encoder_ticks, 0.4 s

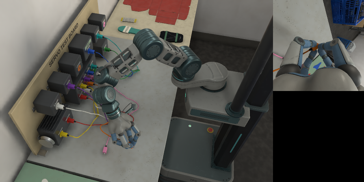R joints -25 -13 42 89 -54 50 -25, 374 451 915, -49 27 -83, -17 90 39, 12, tips 0 -21 155, 10 0 150, 0 10 150, -20 0 154. Torso joints 590. Base. Camera 223 992 1932, 15 -63 -76, -97 -24 1
1762,1896,2529,3055,1437,2619,1760,12,0,-21,155,10,0,150,0,10,150,-20,0,154,590,0,0,2048

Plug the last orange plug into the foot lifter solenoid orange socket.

1808,1903,2315,3215,1501,2572,1909,0,0,-3,145,-7,0,138,0,-7,138,7,-1,137,590,0,0,2048
